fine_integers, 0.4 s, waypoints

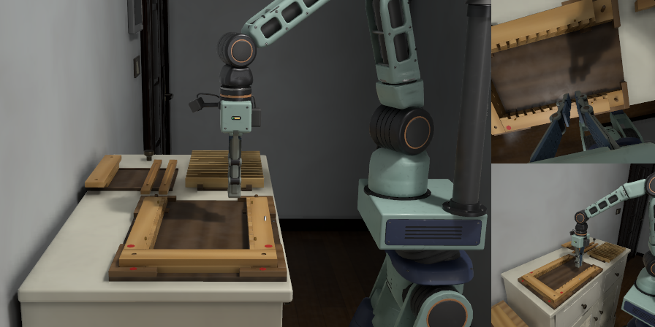R 400 133 77, 1 1 -100, 3 -100 -1, 13. Base. Camera 397 1505 480, -1 -97 -25, -100 1 1
39986,13289,7689,-31340,-546,-140,1306,0,0,0

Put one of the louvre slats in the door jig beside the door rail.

41326,-1076,7643,-31454,-244,-53,1306,12,10,-1
